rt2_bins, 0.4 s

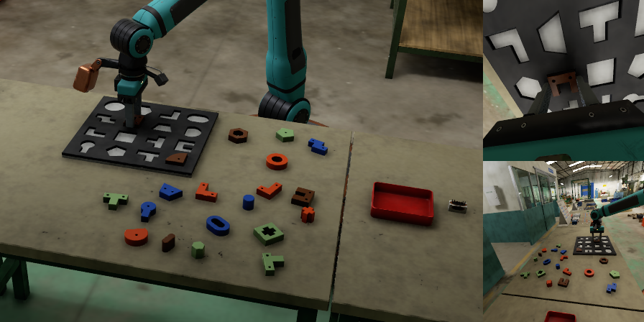R 538 -408 31, 0 0 -100, 99 -12 0, 49. Camera 2238 -70 1040, -84 -2 -55, -7 100 6

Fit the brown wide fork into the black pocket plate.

0 128 128 130 128 128 128 107
